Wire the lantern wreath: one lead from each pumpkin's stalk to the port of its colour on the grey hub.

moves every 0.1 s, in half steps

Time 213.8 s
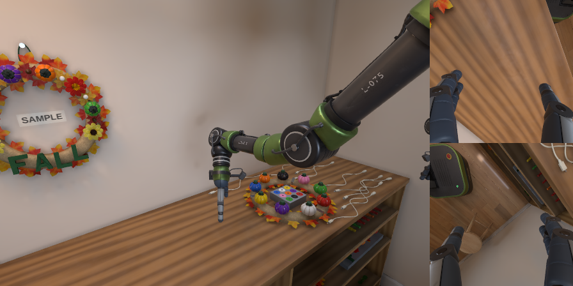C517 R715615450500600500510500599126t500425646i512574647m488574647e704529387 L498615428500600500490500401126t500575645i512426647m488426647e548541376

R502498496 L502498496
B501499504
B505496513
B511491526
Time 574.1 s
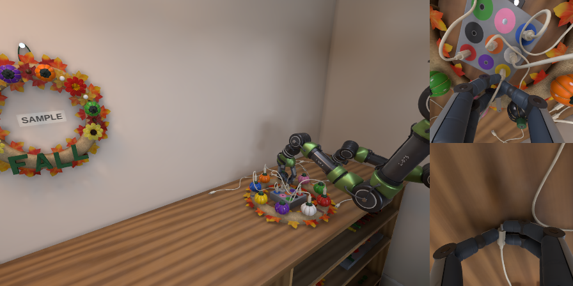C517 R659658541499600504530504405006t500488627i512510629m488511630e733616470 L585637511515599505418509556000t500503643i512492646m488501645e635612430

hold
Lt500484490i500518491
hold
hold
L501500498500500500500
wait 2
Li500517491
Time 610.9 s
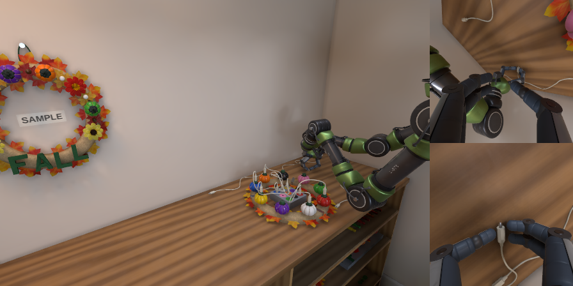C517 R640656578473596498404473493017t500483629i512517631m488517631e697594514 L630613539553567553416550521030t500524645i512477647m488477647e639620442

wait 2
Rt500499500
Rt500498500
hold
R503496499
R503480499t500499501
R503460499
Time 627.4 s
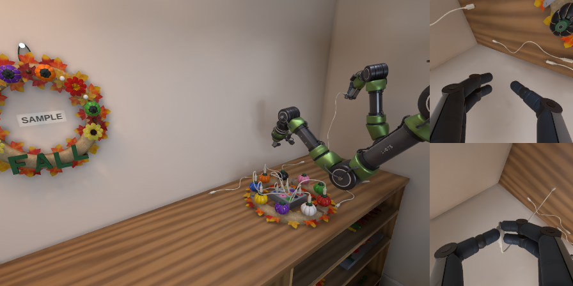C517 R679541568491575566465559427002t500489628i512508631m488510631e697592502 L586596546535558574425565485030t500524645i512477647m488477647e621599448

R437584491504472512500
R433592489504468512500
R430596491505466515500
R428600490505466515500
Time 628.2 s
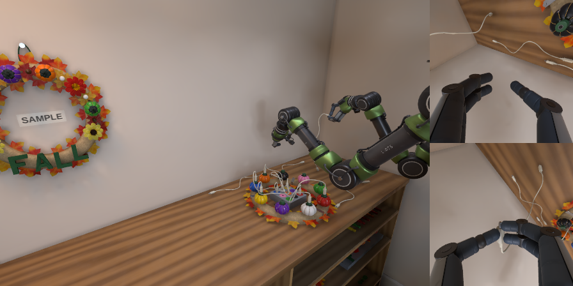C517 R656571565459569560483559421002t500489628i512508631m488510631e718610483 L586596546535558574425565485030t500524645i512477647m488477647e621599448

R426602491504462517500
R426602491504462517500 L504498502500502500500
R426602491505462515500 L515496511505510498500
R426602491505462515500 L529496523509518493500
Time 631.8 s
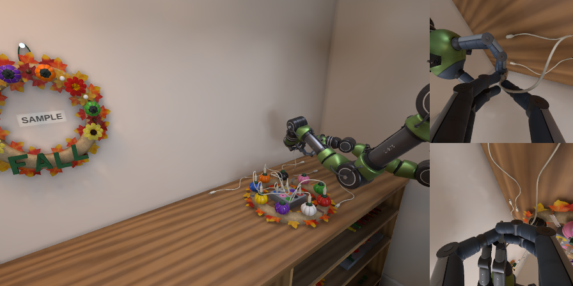C517 R620617562418551527516565425000t500491628i512500626m488511632e731615475 L615610559558555560425564514000t500507646i512491647m488493647e630601451

Lt500499500i500501500m500501500
Lt500492496i500506497m500505497
Lt500484491i500512494m500511494
Lt500478486i500518491m500516491
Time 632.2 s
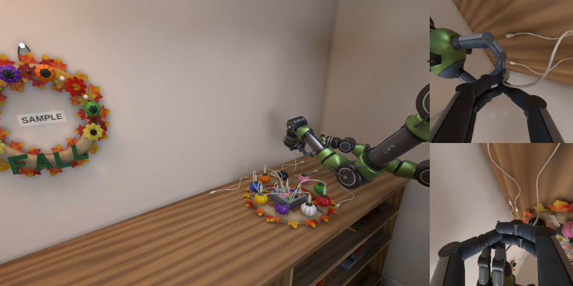C517 R620617562418551527516565425000t500494627i512501627m488504627e731615475 L615610559558555560425564514000t500502643i512496645m488496645e630601451

Rt500507496i500498500m500490496 Lt500479487i500516492m500517491
Lt500481488i500516492m500518491
Rt500506496i500497499 Li500515492m500517491
Rt500507496i500496499m500495498
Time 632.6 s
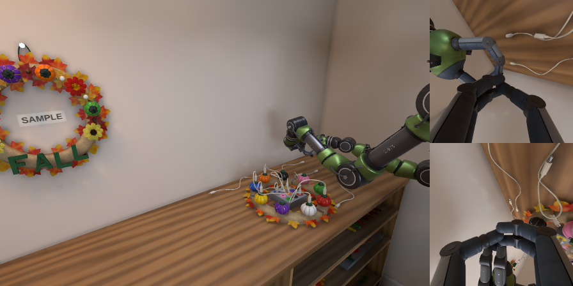C517 R620617562418551527516565425000t500495627i512501627m488502628e731615475 L615610559558555560425564514000t500499642i512497644m488498644e630601451

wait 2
Ri500496499
Rt500504497i500499500m500498499 Lt500488492i500509495m500510494
Rt500494500i500508502m500508501 Lt500505499i500495499m500495499
Rt500486502i500517503m500516502 Lt500522503i500482502m500481502
Rt500485502i500517503m500517502 Lt500525504i500479503m500479503
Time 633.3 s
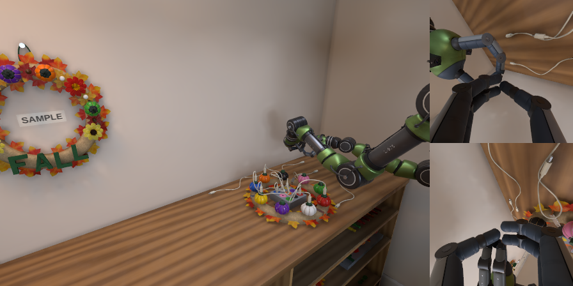C517 R620617562418551527516565425007t500487628i512511630m488511630e731615475 L615610559558555560425564514006t500511643i512488645m488488645e630601451

Li500484503
Lt500509501m500492501
Rt500499500m500502500
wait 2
Lt500499501i500501500m500501500
hold
Lt500499500
R511492494 L495492491
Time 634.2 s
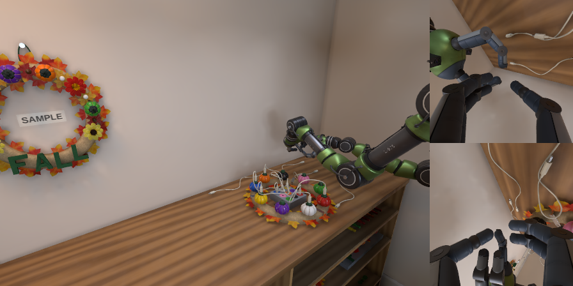C517 R620617562418551527516565425023t500480629i512519631m488519631e731615475 L615610559558555560425564514030t500524646i512477647m488477647e630601451

R524484490 L484482480
R537476485 L475474472
R544472483 L471470466
R537476485 L477476473
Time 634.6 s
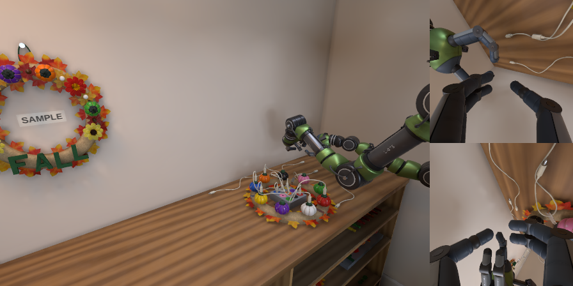C517 R625614560418551527515565425023t500480629i512519631m488519631e733616472 L612607556558555560425564514030t500524645i512477647m488477647e628601450

L486484481
hold
hold
hold
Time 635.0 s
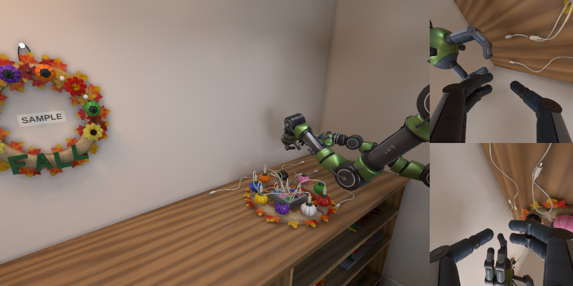C517 R627612559418551527516565425023t500480629i512519631m488519631e735616471 L610605554558555560425564514030t500524645i512477647m488477647e627601449

R503498499
hold
hold
R510498502498500495500 L494478489
R522498509496500488500 L483452478
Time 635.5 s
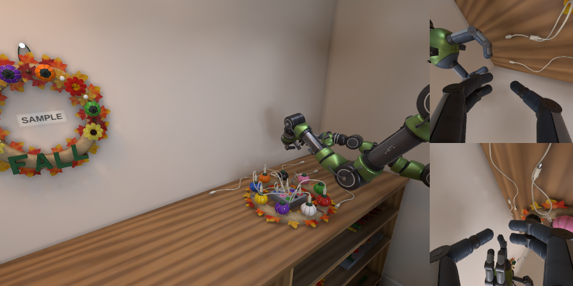C517 R628612559419552526516564425023t500480629i512519631m488519631e735616471 L610604553558555560425565514030t500524645i512477647m488477647e627601449

R531502515493502480500 L468432456500500506500
R534510516492502473500 L457426437498502516500
R532520516488502467500 L451434421497502527500
R532524516488502462500 L448448416495504537500
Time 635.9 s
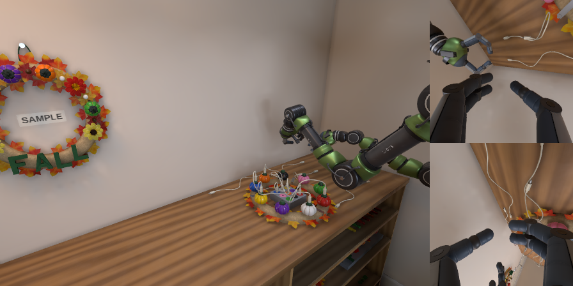C517 R633615562427564524525557422023t500480629i512519631m488519631e734616473 L603593544553560559419557514030t500524645i512477647m488477647e624600449

R531528515486502462500 L450464417493504543500
R531528515486502460500 L453474420492504546500
R531532515486502460500 L456482423489504547500
R530532517487502458500 L458488424489504547500
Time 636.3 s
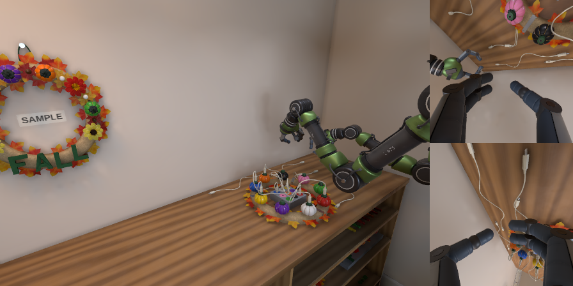C517 R638620565443580520535545418023t500480629i512519631m488519631e730614478 L595590531538575555408537514030t500524645i512477647m488477647e624601446

R530534517487502458500 L458494424487504547500
R528534516487502458500 L458498424485504546500
R529534514486502460500 L460504425483504547500
R529538514486504460500 L460506425483504547500
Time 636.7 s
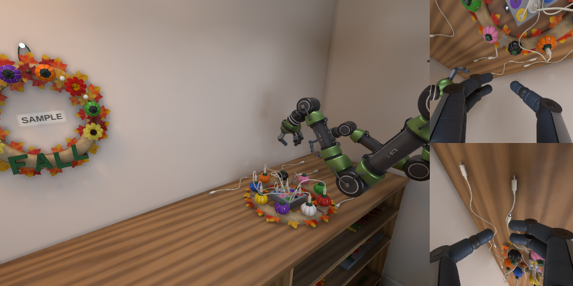C517 R643626567462592514542531415023t500480629i512519631m488519631e725612483 L588590519519586548402514514030t500524645i512477647m488477647e626604443

R529538514486504460500 L460510425481504546500
R527540513486502460500 L459514422480504544500
R527542513486502460500 L458518424479504541500
R526544515488502462500 L459522427479504539500
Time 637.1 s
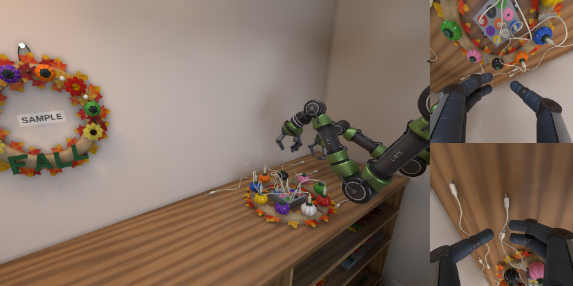C517 R647633570483598508546515412023t500480629i512519631m488519631e720609489 L581592507499592538402492516030t500524645i512477647m488477647e629607437

R524550514490502468500 L463530433479504535500
R523556512491502475500 L467540439481504531500
R518546508494502482500 L478534454486504522500
R514530504 L488522471492502514500
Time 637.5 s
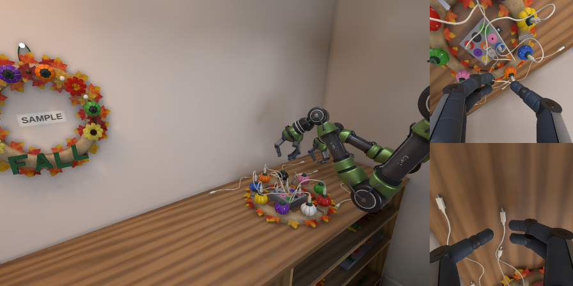C517 R651641572497600503546504412023t500480629i512519631m488519631e717607492 L575598498485594529404479519030t500524645i512477647m488477647e634611430

R508512501500500496500
hold
hold
hold
R502528501
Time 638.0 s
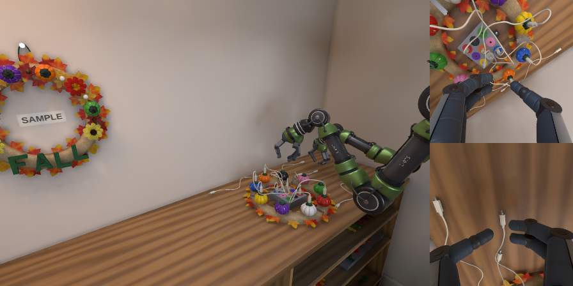C517 R651642572498600503547503412023t500480629i512519631m488519631e717607492 L575599497483594528405477519030t500524645i512477647m488477647e635612428

R502556501500498500500
R502576501
R503578499
R503566499
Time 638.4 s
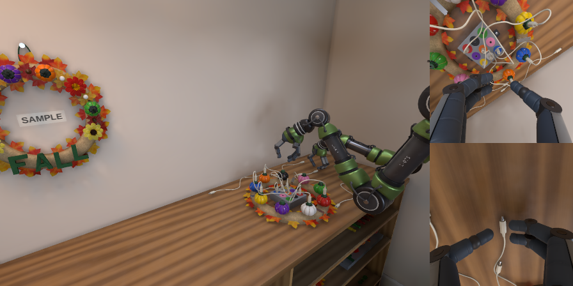C517 R651652572499600503547503412023t500480629i512519631m488519631e718607491 L575599497483594528405477519030t500524645i512477647m488477647e635612428

R503550499
R503530499
hold
hold
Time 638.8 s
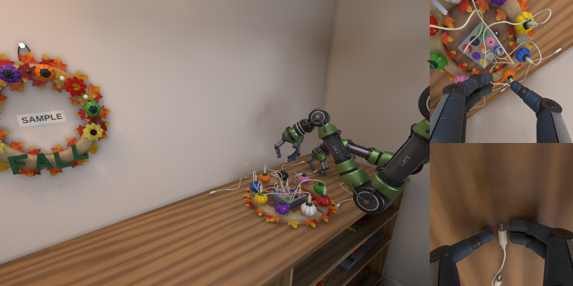C517 R652657572498600503547504412022t500480629i512519630m488519630e719608491 L575599497483594528405477519030t500524645i512477647m488477647e635612428

Rt500500501
Rm500500501
Ri500500501
Rt500503501i500496501m500496501
Rt500504501
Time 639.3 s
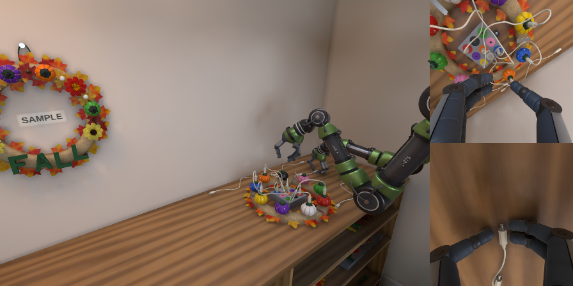C517 R651657572498600503547504412022t500480629i512519630m488519630e719608491 L575599497483594528405477519030t500524645i512477647m488477647e635612428

R502508496t500505500i500495500m500495500
R502508496t500505500i500495500m500495500
Rt500504500i500495500m500495500
Rt500504500i500495500m500495500
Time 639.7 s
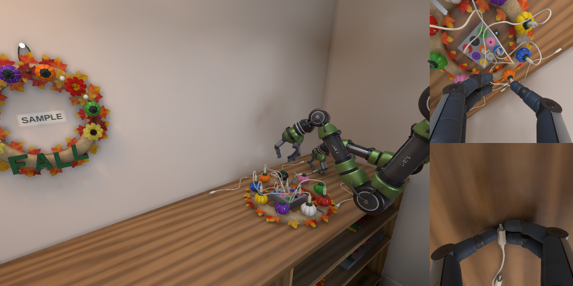C517 R651657573498600504547504412010t500486629i512513630m488513630e718608491 L575599497483594528405477519030t500524645i512477647m488477647e635612428

Rt500499501i500495500m500500501
Rt500499500i500501500
Rt500503499i500498499m500497499
Rt500508496i500496497m500495497
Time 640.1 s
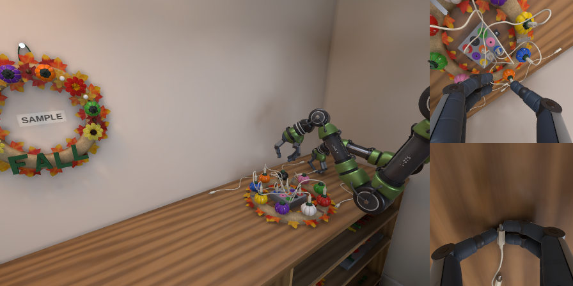C517 R651657572498600503547504412008t500486628i512511630m488512630e718608491 L575599497483594528405477519030t500524645i512477647m488477647e635612428

Rt500510494i500493496m500493496
Rt500509495
Ri500494497m500493497
Ri500494498
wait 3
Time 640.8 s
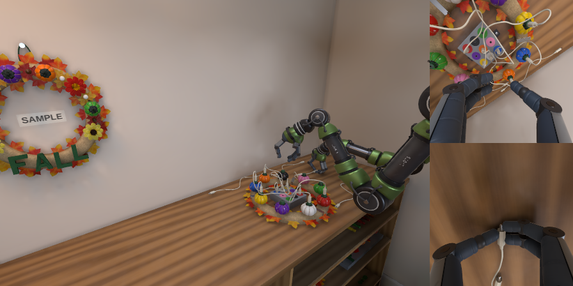C517 R651658572498600503547504412005t500488627i512510629m488511629e718608491 L575599497483594528405477519030t500524645i512477647m488477647e635612428

hold
R500478496 L503500508502500494500
R498450495 L504498517506498490500
R495416496 L505498524509496484500
R493392497 L507496529512494481500
